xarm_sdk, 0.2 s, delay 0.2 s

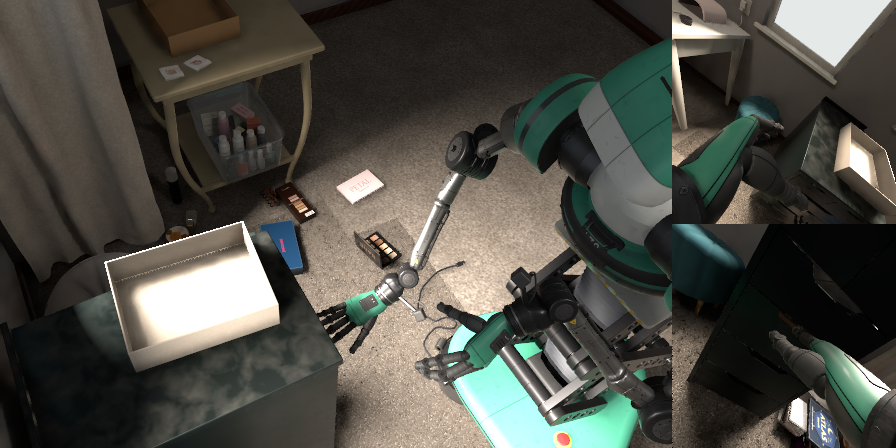R 462 -295 82, 31 -1 -95, 95 0 31, 47, tips 69 88 87, 34 144 96, 6 155 100, -23 148 93, -49 122 84. L 479 -2 560, 50 -72 -48, -75 -64 19, 96, tips 15 12 123, 21 -106 124, 4 -106 125, -13 -107 122, -28 -104 102. Camera 940 447 1641, -31 -54 -78, -88 47 2
right.set_servo_cartesian([461.6, -294.7, 82.4, 161.9, 0.4, 89.9])
right.set_gripper_position(413)
right.move_thumb(68.6, 87.8, 86.7)
right.move_index(34.1, 143.8, 96.2)
right.move_middle(5.8, 155.1, 100.3)
right.move_ring(-23.3, 147.9, 93.4)
right.move_little(-49.1, 122.3, 84.0)
left.set_servo_cartesian([479.3, -1.9, 560.2, 158.8, -59.2, -31.2])
left.set_gripper_position(850)
left.move_thumb(15.1, 12.0, 123.1)
left.move_index(21.1, -105.6, 124.2)
left.move_middle(4.0, -106.2, 125.3)
left.move_ring(-12.6, -106.9, 121.5)
left.move_little(-28.1, -104.4, 102.2)

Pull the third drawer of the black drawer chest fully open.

right.set_servo_cartesian([506.1, -286.2, 71.4, 161.9, 0.3, 89.4])
right.set_gripper_position(419)
right.move_thumb(69.0, 87.4, 87.1)
right.move_index(34.4, 145.9, 93.2)
right.move_middle(6.0, 157.0, 98.1)
right.move_little(-49.4, 123.6, 82.1)
left.set_servo_cartesian([479.5, -1.9, 560.4, 158.8, -59.2, -31.2])
